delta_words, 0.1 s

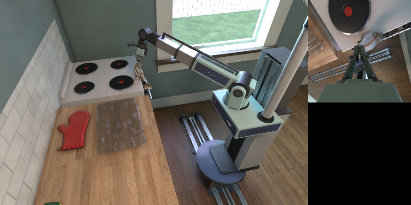R -139 733 1239, -27 96 -5, 22 12 97, 2. Base. Camera 1788, -2 67 74, 100 3 0

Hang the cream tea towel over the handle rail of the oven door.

R right 0 open 2
